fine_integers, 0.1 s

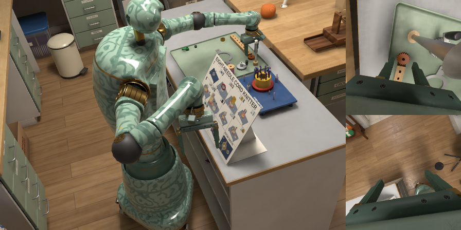R 344 -399 283, 10 -41 -91, -96 -26 1, 110. L 540 528 44, 0 0 -100, -89 -45 0, 48. Base. Camera 482 -1248 1241, -18 71 -68, 98 13 -12
34420,-39911,28334,22542,-17135,4810,11000,54043,52837,4429,26712,-16486,-37,4780,0,0,0

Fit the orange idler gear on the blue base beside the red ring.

34450,-39902,28315,22542,-17135,4804,11000,54184,52536,2474,26779,-16527,4,4780,5,-14,2
